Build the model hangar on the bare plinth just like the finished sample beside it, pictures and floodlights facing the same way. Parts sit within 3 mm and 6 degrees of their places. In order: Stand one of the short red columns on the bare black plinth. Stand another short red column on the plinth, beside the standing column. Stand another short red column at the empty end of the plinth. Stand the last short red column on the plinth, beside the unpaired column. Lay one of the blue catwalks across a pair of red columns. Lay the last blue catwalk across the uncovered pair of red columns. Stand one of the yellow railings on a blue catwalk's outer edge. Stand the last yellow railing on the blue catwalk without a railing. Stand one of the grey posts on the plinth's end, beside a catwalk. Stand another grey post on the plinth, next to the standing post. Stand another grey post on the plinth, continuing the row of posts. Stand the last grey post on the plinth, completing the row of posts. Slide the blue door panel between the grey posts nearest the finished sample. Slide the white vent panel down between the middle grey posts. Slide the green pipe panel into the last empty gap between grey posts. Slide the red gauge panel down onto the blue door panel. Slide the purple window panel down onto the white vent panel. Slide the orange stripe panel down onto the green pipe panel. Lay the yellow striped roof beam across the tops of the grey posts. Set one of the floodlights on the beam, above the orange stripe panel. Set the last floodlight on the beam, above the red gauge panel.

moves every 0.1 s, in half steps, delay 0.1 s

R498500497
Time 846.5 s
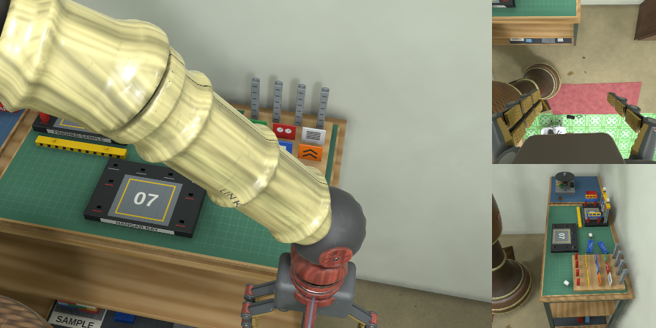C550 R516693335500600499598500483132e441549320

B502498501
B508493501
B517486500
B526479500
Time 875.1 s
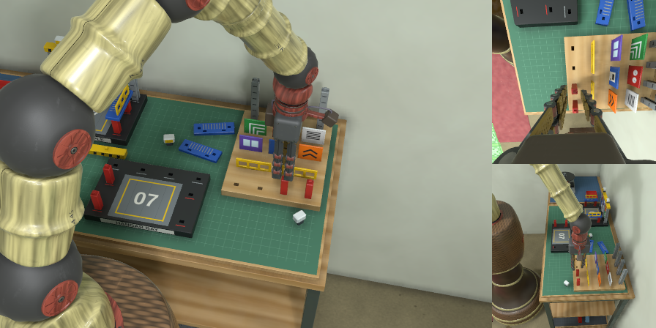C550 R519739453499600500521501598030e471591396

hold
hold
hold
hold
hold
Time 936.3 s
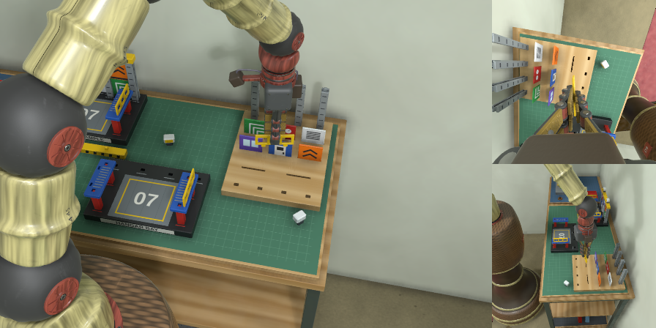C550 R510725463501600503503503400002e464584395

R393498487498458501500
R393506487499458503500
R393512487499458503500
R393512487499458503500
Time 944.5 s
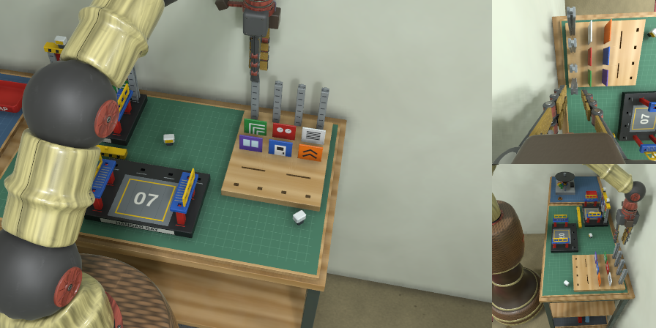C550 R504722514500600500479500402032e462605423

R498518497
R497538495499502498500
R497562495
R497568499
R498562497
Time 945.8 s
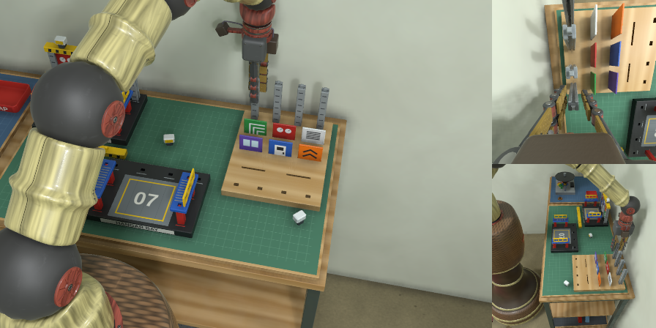C550 R504739514501600499478499402032e464614428

hold
hold
hold
R499498498
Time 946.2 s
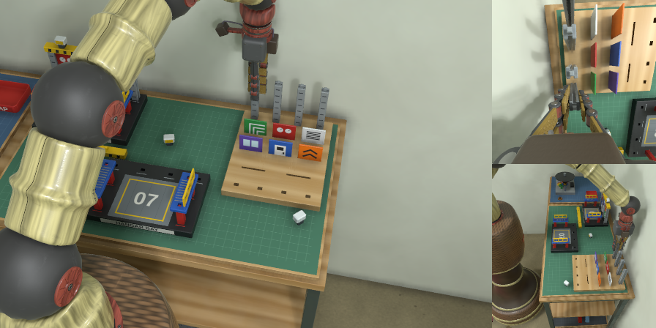C550 R504739514501600499478499402018e464614428

hold
hold
hold
hold
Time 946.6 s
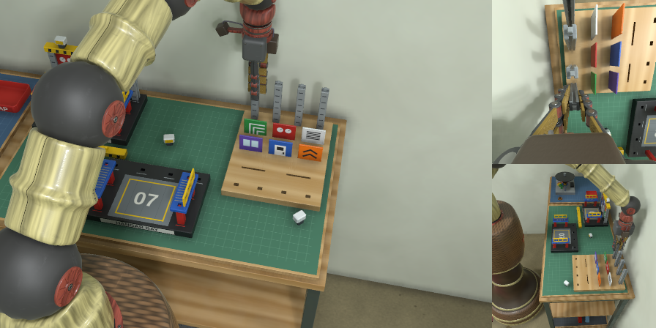C550 R504739514501600499478499402017e464614428

R498480497
R492460496
R472444487
R446448473
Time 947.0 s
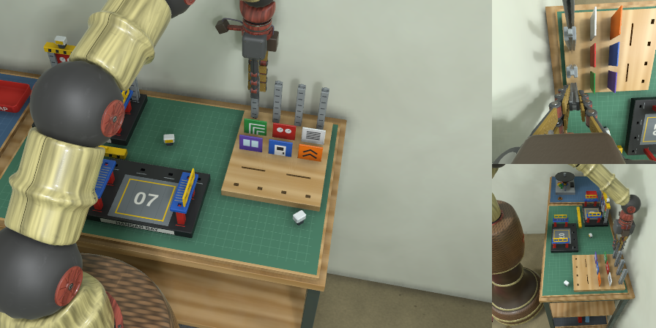C550 R503736514501600499478500402017e463611427

R417466459
R400486451
R391500448
R391502448
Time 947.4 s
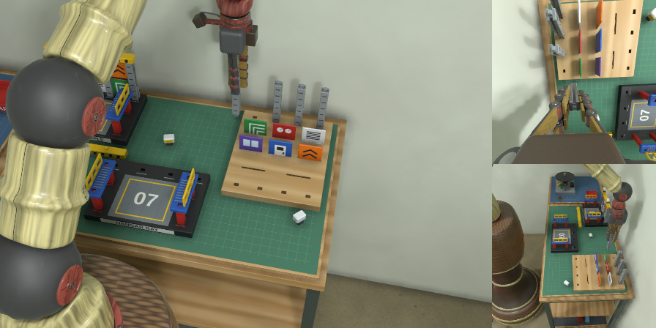C550 R489729507501600500478500402017e455600420

R390502446
R391502445
R391500445499498503500
R391500445
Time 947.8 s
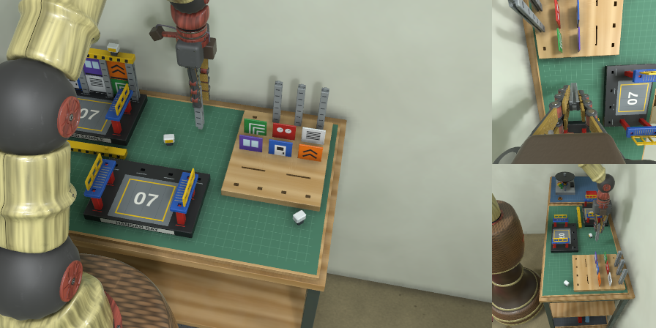C550 R467730497502600500478500402017e443591414

R393500444
R394502445
R393500446
R394500448
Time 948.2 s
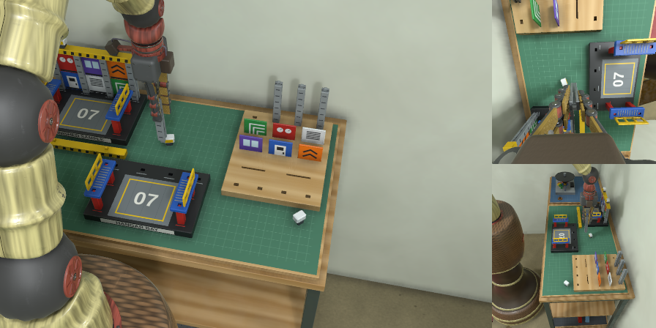C550 R445730486501600500479500402017e433585408

R402500450
R414502454
R440508468
R465514480
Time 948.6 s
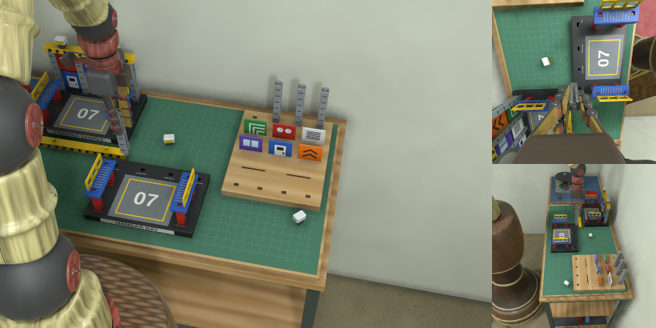C550 R424730476501600500479500402017e423581402

R487516492
R497512495
hold
R501500497
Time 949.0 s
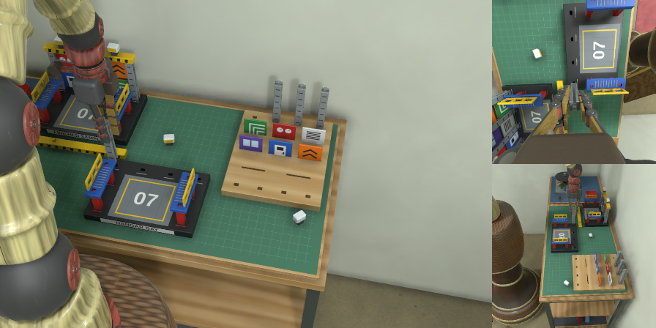C550 R420733474500600499479500402017e421582403

hold
hold
R502506496
R504512495500502500500
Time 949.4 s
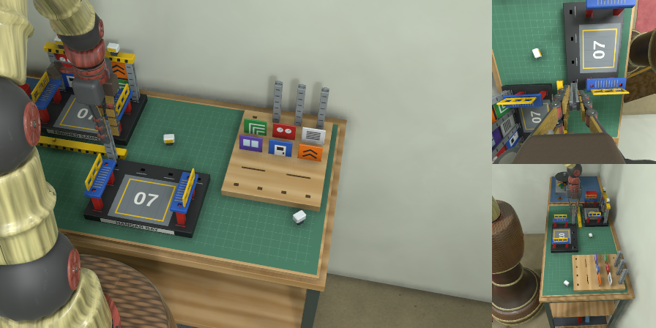C550 R419734474500600500479500402017e421582403

R504516495
R502514496
R502516496
R502516496
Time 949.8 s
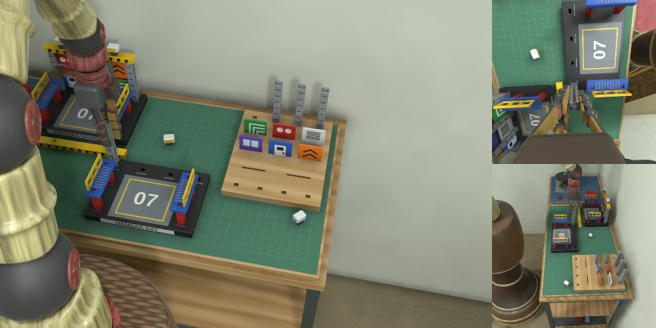C550 R420737474500600499478500402017e421584404

R502512496
hold
hold
R501502497500500500512
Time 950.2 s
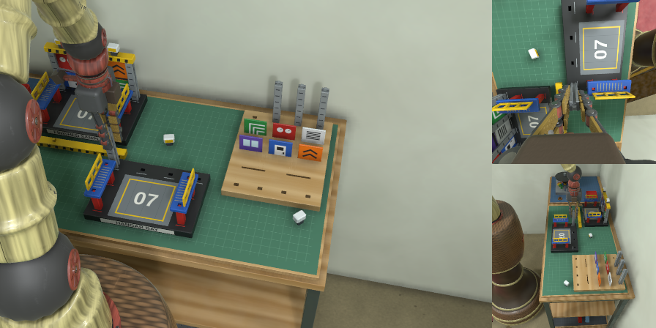C550 R420739474500600500479500402017e421585406

hold
hold
hold
hold
R502500496
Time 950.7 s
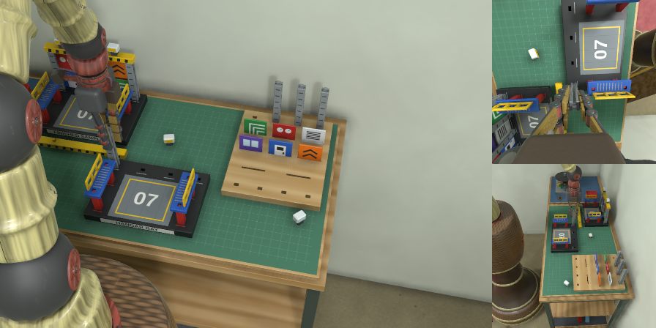C550 R420739474501600499478500402019e421585406

hold
hold
hold
hold
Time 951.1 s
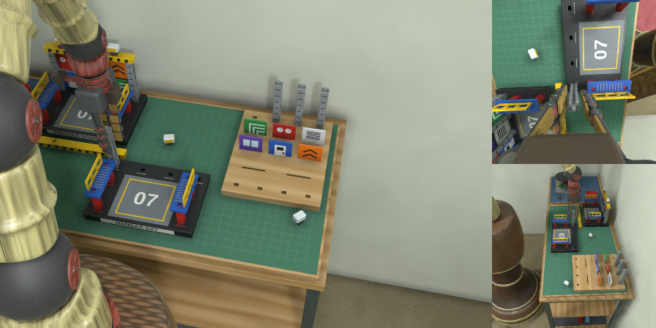C550 R420739474500600500479500402029e421585406

hold
R501480497
R501462497
R502448499
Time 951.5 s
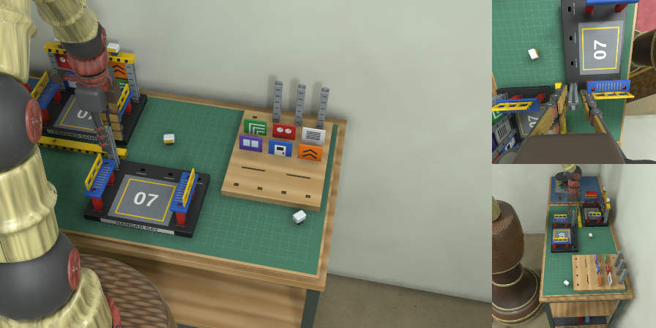C550 R420737474500600500479500402029e421585405

R501446497
R501444497
R506444501
R530456509
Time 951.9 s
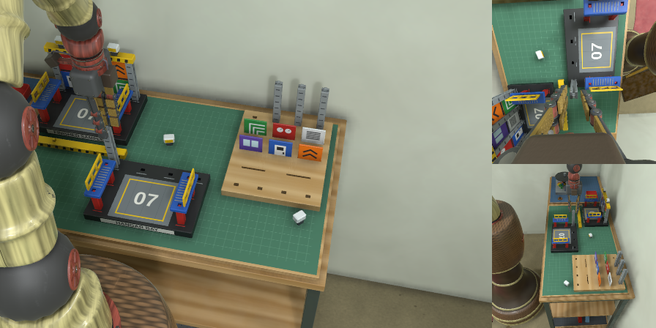C550 R420726474500600500478500402029e421579399

R562468521500500500503
R589484532
R601494536
R606496537
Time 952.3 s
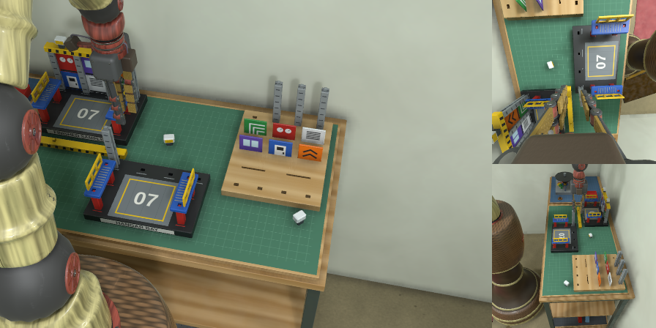C550 R433721479500600500479500402029e426578398

R606496537
R606496537
R605498536
R606498537
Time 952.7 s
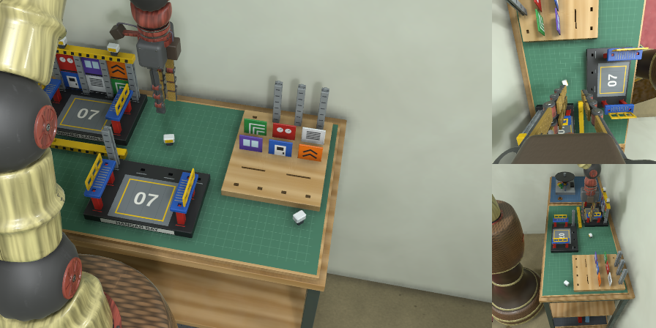C550 R454720487500600499478499402032e435581403

R608496539
R606496537
R606496537
R606496537
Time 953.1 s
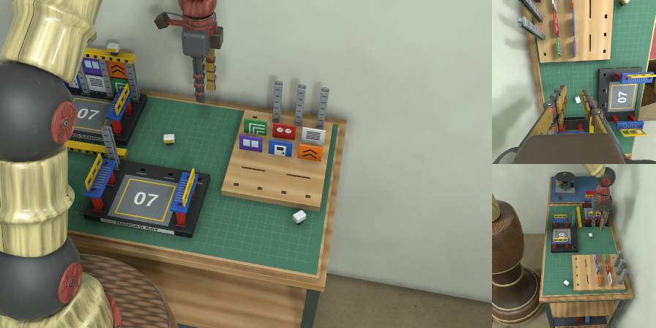C550 R476720495500600499478499402032e446587409

R605498536
R604498537
R604498537
R602496538
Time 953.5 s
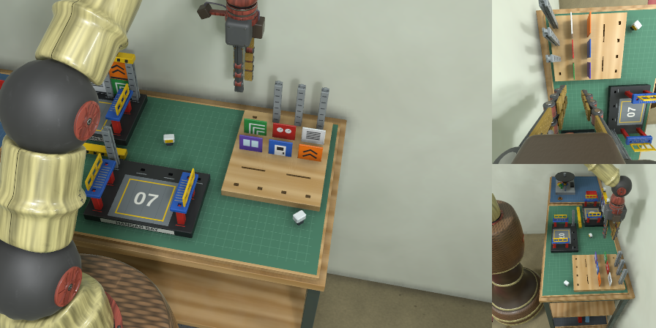C550 R497719503500600499478499402032e456595415

R595498535
R575504527
R550510517
R522512507
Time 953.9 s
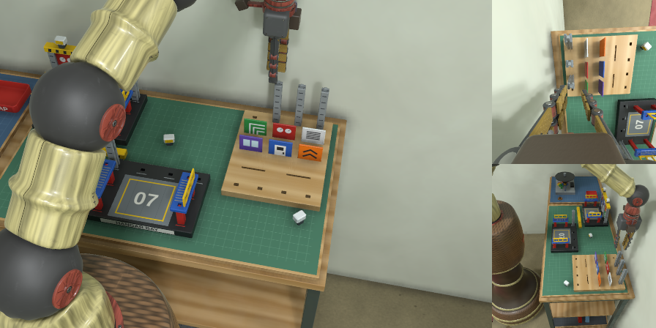C550 R515720510500600499478499402032e467605421

R504510499
hold
hold
hold
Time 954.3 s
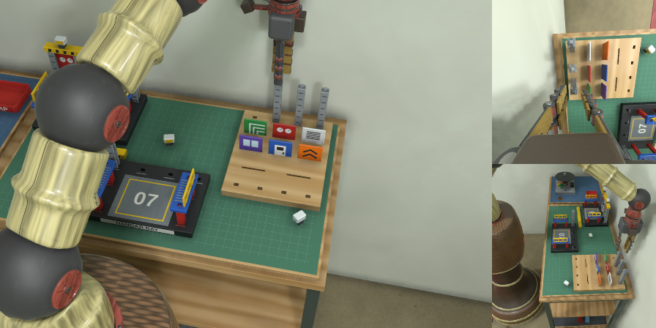C550 R517722511500600499478500402032e469608422

hold
R497520499
R496540498502498499500
R495562496
R498566497
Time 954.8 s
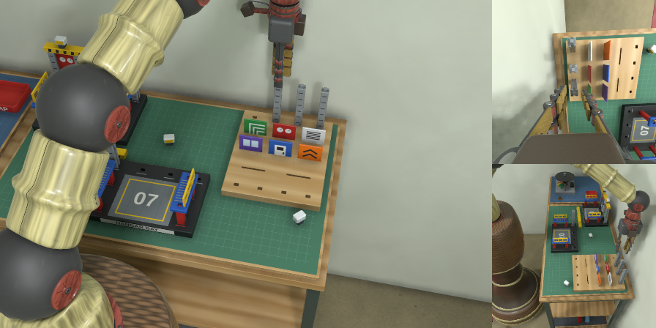C550 R517726511500600500479500402032e469610423

R498560497
R498546497
R498524497
hold
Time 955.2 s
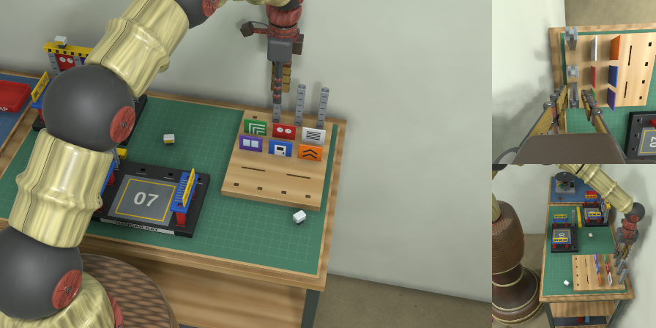C550 R517738511501600500479500402032e470616426

hold
R498496497500500500476
hold
hold
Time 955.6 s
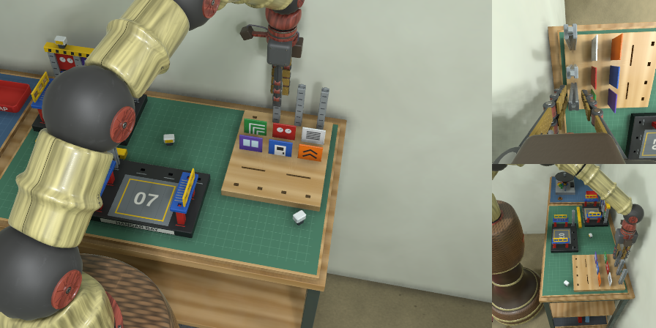C550 R517739511501600500479500402032e471617426

hold
hold
hold
hold
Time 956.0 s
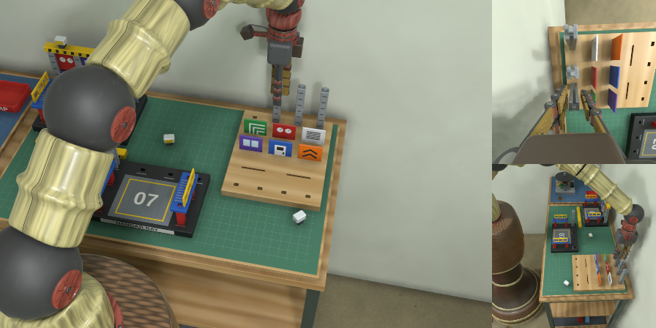C550 R517739511501600500479500402025e471617426

hold
hold
hold
hold
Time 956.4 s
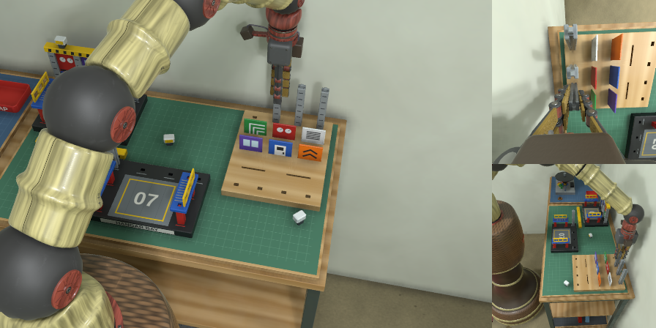C550 R517739511501600500479500402017e471617426

hold
hold
hold
R498480497
R496460498
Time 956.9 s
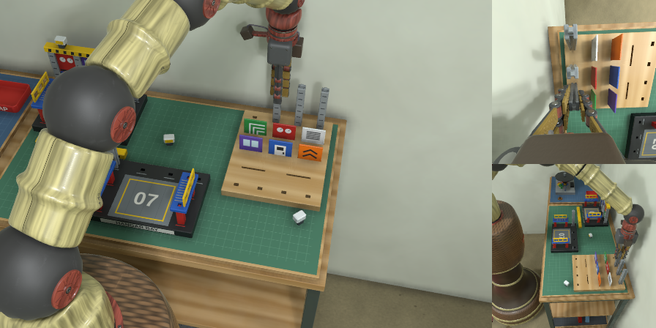C550 R517739511501600500479500402017e471617426

R492430496
R484412491
R463404481
R441414469
